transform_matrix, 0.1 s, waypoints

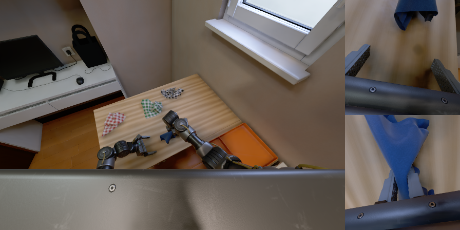R 459 -15 57, 7 -12 -99, -89 -46 0, 17. L 371 149 29, 34 -66 -67, -89 -46 1, 110. Base. Head 0 58. Camera 119 0 825, 53 0 -85, 0 -100 0
right matrix: 0.451 -0.890 0.068 0.459 -0.882 -0.456 -0.123 -0.015 0.141 -0.004 -0.990 0.057; gripper: 0.017
left matrix: 0.312 -0.889 0.336 0.371 -0.591 -0.459 -0.663 0.149 0.743 0.008 -0.669 0.029; gripper: 0.110
base: 0.000 0.000 0.000
head: 0.000 1.014

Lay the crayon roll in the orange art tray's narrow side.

right matrix: 0.451 -0.890 0.061 0.458 -0.881 -0.455 -0.126 -0.018 0.140 0.003 -0.990 0.068; gripper: 0.012
left matrix: 0.319 -0.884 0.342 0.371 -0.592 -0.467 -0.656 0.148 0.740 0.007 -0.673 0.028
head: -0.009 1.012
